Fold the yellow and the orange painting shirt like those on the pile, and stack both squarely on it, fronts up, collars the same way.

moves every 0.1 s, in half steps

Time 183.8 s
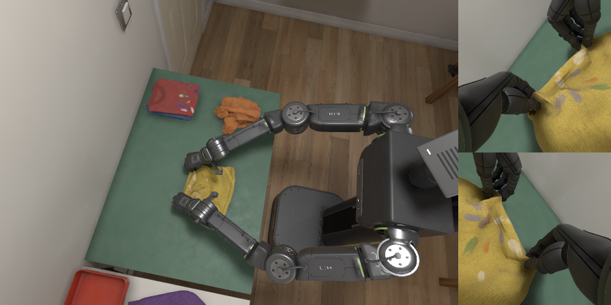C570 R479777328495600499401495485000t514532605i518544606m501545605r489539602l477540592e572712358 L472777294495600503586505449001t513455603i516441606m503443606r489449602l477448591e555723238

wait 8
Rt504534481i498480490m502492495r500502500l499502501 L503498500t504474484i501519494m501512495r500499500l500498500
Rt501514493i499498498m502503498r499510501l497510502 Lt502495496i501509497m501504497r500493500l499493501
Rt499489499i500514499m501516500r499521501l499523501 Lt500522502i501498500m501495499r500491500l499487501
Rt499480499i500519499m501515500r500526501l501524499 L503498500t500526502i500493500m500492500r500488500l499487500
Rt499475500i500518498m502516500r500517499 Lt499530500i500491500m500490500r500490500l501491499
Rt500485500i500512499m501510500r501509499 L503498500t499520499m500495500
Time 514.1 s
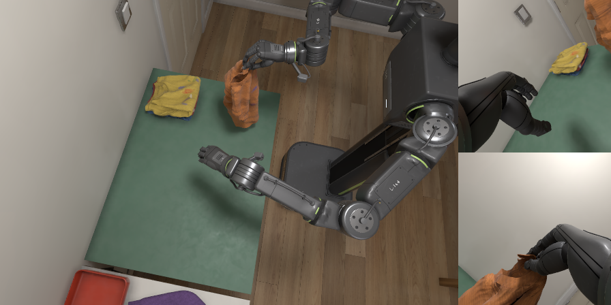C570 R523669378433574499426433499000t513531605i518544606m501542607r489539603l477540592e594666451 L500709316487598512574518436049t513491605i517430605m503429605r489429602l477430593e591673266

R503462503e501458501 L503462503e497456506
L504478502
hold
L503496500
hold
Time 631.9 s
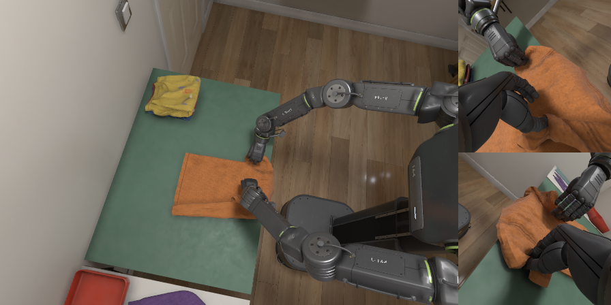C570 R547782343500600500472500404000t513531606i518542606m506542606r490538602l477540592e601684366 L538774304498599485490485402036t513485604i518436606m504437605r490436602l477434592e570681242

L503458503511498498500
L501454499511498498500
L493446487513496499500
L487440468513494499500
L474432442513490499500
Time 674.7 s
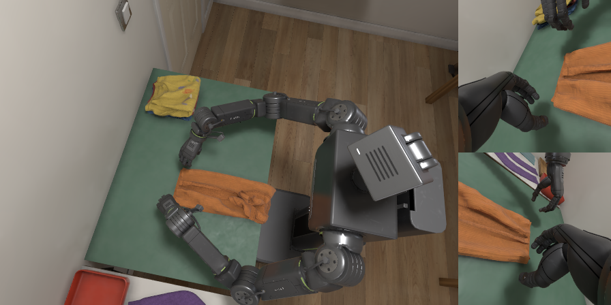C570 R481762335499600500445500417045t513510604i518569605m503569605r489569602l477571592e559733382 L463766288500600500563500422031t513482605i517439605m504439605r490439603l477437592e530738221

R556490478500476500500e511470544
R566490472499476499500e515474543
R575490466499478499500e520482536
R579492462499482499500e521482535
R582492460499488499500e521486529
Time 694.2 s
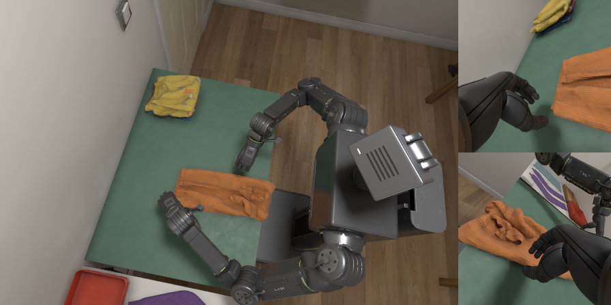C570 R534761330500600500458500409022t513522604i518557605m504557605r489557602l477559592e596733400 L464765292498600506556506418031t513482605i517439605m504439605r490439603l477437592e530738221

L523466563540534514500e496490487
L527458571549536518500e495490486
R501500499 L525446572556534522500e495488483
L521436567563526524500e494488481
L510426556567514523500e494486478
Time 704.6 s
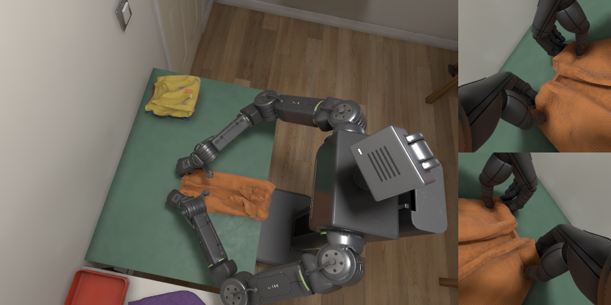C570 R472783325500600500403500478009t512524604i518546606m504545606r489548602l476551592e551728378 L466783297500600500582500443012t512477604i518451606m504453606r489456602l477447592e522728219

R508506503t501505500i500495500m500495500r500494500l500494500 L506504495t501496501i500505500m500506500r500505500l500506500
Rt501506500i500493498m500494499r500494500l501494500 Lt500494500i500506500m500506500r500505500l500506500
Rt501506500i500493498m500494499r500494500l501494500 Lt500494499i500506499m500506499l500506500
Rt501503500i500496499m500496499r500495499l500493500 Lt500493500i500507499m500505499l500506500
Rt502511497i499493498m500495497 Lt500497500i500507498l501506499
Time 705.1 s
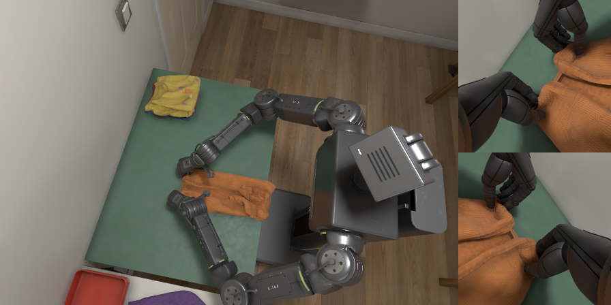C570 R472783325500600500403500478003t512526605i519543606m503542607r489540602l476542592e551727379 L467782297500600500582500443003t512473606i519456606m503459607r489461602l476456592e522728218

Rt503520493i498488495m501492496 Ll501505499
Rt504526490i498485494m501490495 Lt501487496i498507497m500506497
Lt502478492i498511496m501508496
Rt504525490 Lt503472489i498514494m501509495
Rt504526490i500485494
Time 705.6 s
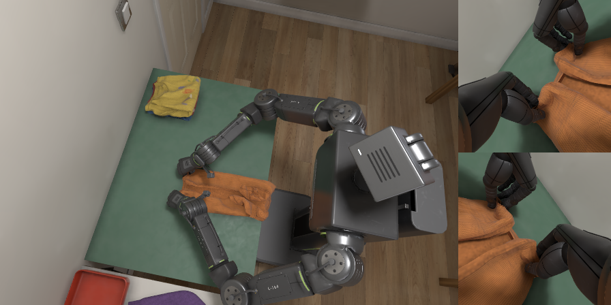C570 R472783325500600500403500478001t510527605i515542605m501542607r489539602l476540592e551727379 L467782297500600500582500443001t512472605i516457606m503459607r489461602l477460591e522728218

hold
hold
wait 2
R503502503 L501502499
R504494502501500501500 L501494499
R504484502500500503500 L504484499500500503500i502515494e498490491
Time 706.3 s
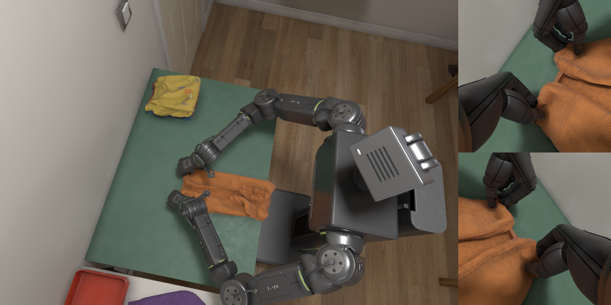C570 R472782325500600500403500478001t511528605i518542605m501542607r489539602l476540592e551727380 L467782297500600500582500443001t512472605i514457606m502459607r489461602l477460591e522728218

R506474500498500504500t504526489 L506472500501500504500
R508464500500500506500 L508464500503500506500
R511460498498500507500 L510460499504500504500t502473489
R514456498498500507500 L514456498505500506500
R517454498498500507500 L517454498505500506500
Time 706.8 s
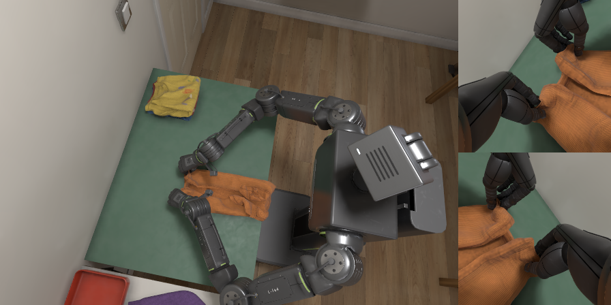C570 R474775325496600499403496478001t511528605i519541605m501542607r489539602l476540592e553726383 L468774297496600503582504443001t513472605i519458606m502459607r489461602l477460591e522726215

R523448498497500508500 L523450498505500509500
R528444498498500510500 L529446496505500509500
R531444499497500511500 L531444496505500509500
R531450499498500510500 L531448496505500509500
R526460498500500508500 L526458498505500506500
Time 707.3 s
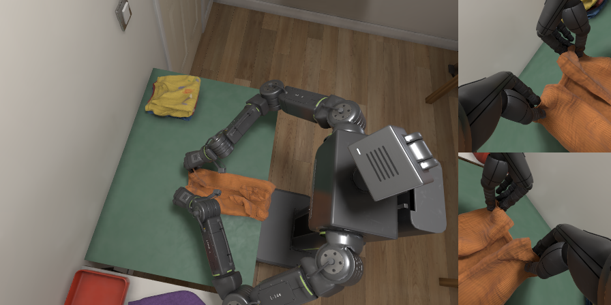C570 R479764324489599497403488478001t511528605i519542605m501542607r489539602l476540592e556724388 L474763296490599506581512443001t513472605i519458606m502459607r489462602l477460591e524725210

R520470498500500506500 L520470498504500504500
R513482499
R506492500499500501500
hold
hold
hold
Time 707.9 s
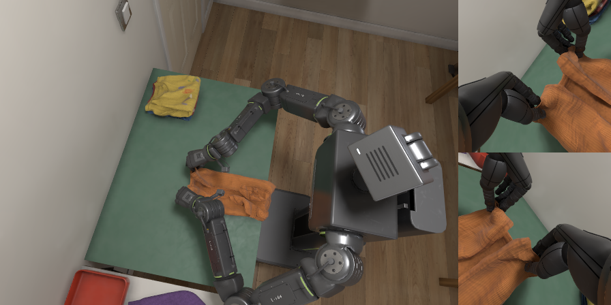C570 R481761324487599497403486478001t511528605i519542605m501542607r489539602l476540592e557724390 L475761296489599508581514443001t513472605i519458606m502459607r489462602l477460591e524724208

hold
B498500500
R503498500 B489499500
B476499500
B463498500
B453498500
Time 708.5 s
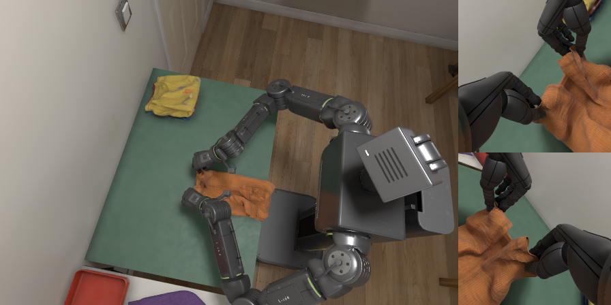C570 R489761323487599497403487478001t511528605i519542605m501542607r489539602l476540592e567724389 L484761295489599508581513443001t513472605i519458606m502459607r489462602l477460591e533724206

B445497500
B439497500
B436496500
B437496500
B441497500
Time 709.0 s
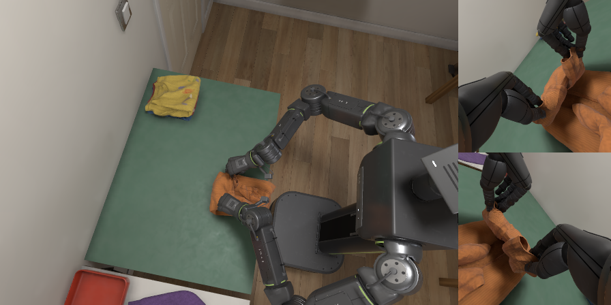C570 R522761318487599497403486478001t511528605i519542605m501542607r489539602l476540592e599724384 L517761291489599508581514443001t513472605i519458606m502459607r489462602l477460591e565724202

B447498500
B456498500
B467498500
B480499500
hold
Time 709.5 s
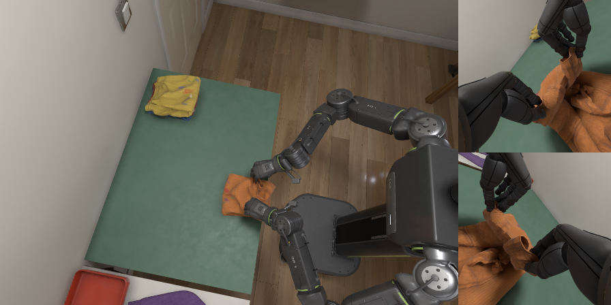C570 R544760315486599497403486478001t511528605i519542605m501542607r489539602l476540592e620724381 L538760287489599508581514443001t513472605i519458606m502459607r489462602l477460591e586724199

hold
B500500500
hold
hold
hold
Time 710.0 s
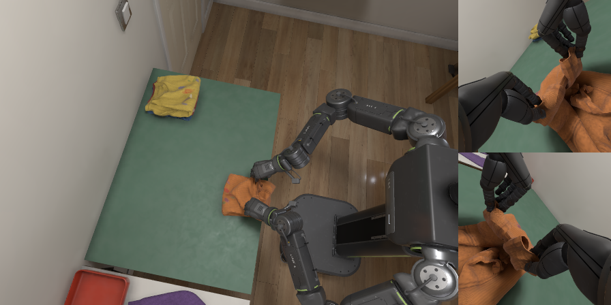C570 R544761315487599497403486478001t511528605i519542605m501542607r489539602l476540592e620724381 L538761287489599508581514443001t513472605i519458606m502459607r489462602l477460591e587724199

hold
hold
hold
hold
hold
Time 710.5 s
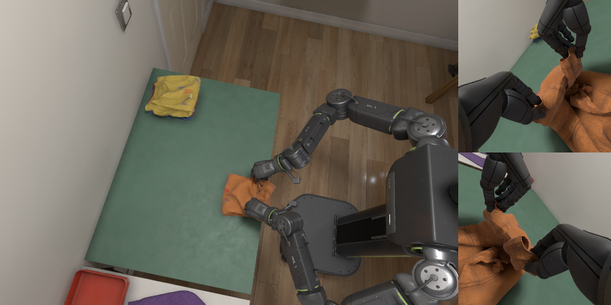C570 R543761315487599497403486478001t511528605i519542605m501542607r489539602l476540592e620724381 L538761287489599508581514443001t513472605i519458606m502459607r489462602l477460591e587724199

hold
hold
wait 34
R507504499500500503500 L507504499501500501500
R511508498500500506500 L511508498504500504500
R519518497498500510500 L517518495505500509500
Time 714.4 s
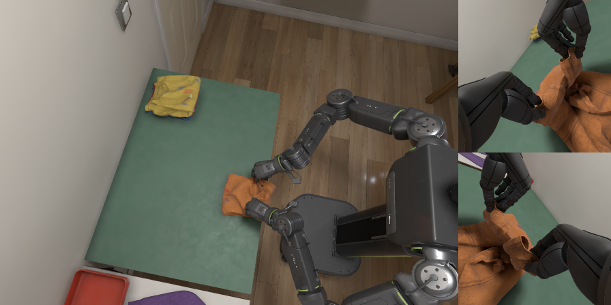C570 R544761315485599497404485478001t511528605i519542605m501542607r489539602l476540592e621724381 L539762287488599509581515443001t513472605i519458606m502459607r489462602l477460591e587725198

R523524495497500514500 L524524494508500512500
R527530494495500515500 L527528494509502513500
R527532494496500517500m503489494 L527530494511500515500
R524532497496500517500 L524530494511500515500
R521530497498500515500 L522530494509500513500
